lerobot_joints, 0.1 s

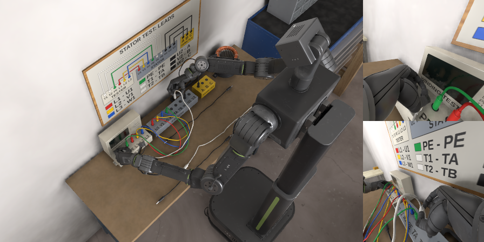R joints 40 5 -47 66 70 -48 11, 540 125 991, -36 63 -69, 87 49 0, 2, tips 15 28 91, 15 48 92, 5 37 53, -8 36 47, -18 35 43. L joints 1 22 19 74 45 -21 39, 547 467 911, 73 -39 -56, -49 -87 -2, 0, tips 15 -33 90, 16 -42 91, 6 -37 54, -8 -36 48, -18 -35 43. Torso joints 879. Base. Camera -181 824 2383, 37 -38 -85, -72 -70 1
{"right_j1.pos": 40.4, "right_j2.pos": 4.8, "right_j3.pos": -47.2, "right_j4.pos": 65.7, "right_j5.pos": 70.0, "right_j6.pos": -48.3, "right_j7.pos": 11.4, "right_grip.pos": 2, "right_thumb_x.pos": 15.0, "right_thumb_y.pos": 28.2, "right_thumb_z.pos": 91.1, "right_index_x.pos": 15.4, "right_index_y.pos": 47.6, "right_index_z.pos": 92.3, "right_middle_x.pos": 5.5, "right_middle_y.pos": 37.4, "right_middle_z.pos": 52.6, "right_ring_x.pos": -8.2, "right_ring_y.pos": 36.0, "right_ring_z.pos": 46.6, "right_little_x.pos": -18.4, "right_little_y.pos": 34.7, "right_little_z.pos": 42.6, "left_j1.pos": 1.3, "left_j2.pos": 21.6, "left_j3.pos": 19.1, "left_j4.pos": 74.5, "left_j5.pos": 44.9, "left_j6.pos": -21.0, "left_j7.pos": 39.4, "left_grip.pos": 0, "left_thumb_x.pos": 15.3, "left_thumb_y.pos": -32.7, "left_thumb_z.pos": 89.7, "left_index_x.pos": 16.2, "left_index_y.pos": -42.5, "left_index_z.pos": 90.7, "left_middle_x.pos": 5.7, "left_middle_y.pos": -37.4, "left_middle_z.pos": 53.9, "left_ring_x.pos": -8.3, "left_ring_y.pos": -35.7, "left_ring_z.pos": 47.6, "left_little_x.pos": -17.9, "left_little_y.pos": -34.5, "left_little_z.pos": 43.2, "t1.pos": 878.6, "forward.pos": 0.0, "left.pos": 0.0, "turn_left.pos": 0.0}

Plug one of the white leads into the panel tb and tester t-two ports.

{"right_j1.pos": 40.4, "right_j2.pos": 4.6, "right_j3.pos": -47.2, "right_j4.pos": 64.9, "right_j5.pos": 70.2, "right_j6.pos": -48.1, "right_j7.pos": 10.7, "right_grip.pos": 0, "right_thumb_x.pos": 18.0, "right_thumb_y.pos": 52.1, "right_thumb_z.pos": 72.1, "right_index_x.pos": 20.6, "right_index_y.pos": 26.5, "right_index_z.pos": 75.3, "right_middle_x.pos": 5.5, "right_middle_y.pos": 37.4, "right_middle_z.pos": 52.5, "right_ring_x.pos": -8.3, "right_ring_y.pos": 35.7, "right_ring_z.pos": 46.8, "right_little_x.pos": -18.2, "right_little_y.pos": 34.7, "right_little_z.pos": 42.6, "left_j1.pos": 1.3, "left_j2.pos": 21.8, "left_j3.pos": 18.9, "left_j4.pos": 74.1, "left_j5.pos": 45.4, "left_j6.pos": -20.6, "left_j7.pos": 39.2, "left_grip.pos": 1, "left_thumb_x.pos": 15.3, "left_thumb_y.pos": -30.7, "left_thumb_z.pos": 89.7, "left_index_x.pos": 16.1, "left_index_y.pos": -45.5, "left_index_z.pos": 90.7, "left_middle_x.pos": 5.7, "left_middle_y.pos": -36.4, "left_middle_z.pos": 57.9, "left_ring_x.pos": -8.4, "left_ring_y.pos": -35.8, "left_ring_z.pos": 48.1, "left_little_x.pos": -17.8, "left_little_y.pos": -34.6, "left_little_z.pos": 43.9, "t1.pos": 878.5, "forward.pos": 0.0, "left.pos": 0.0, "turn_left.pos": 0.0}
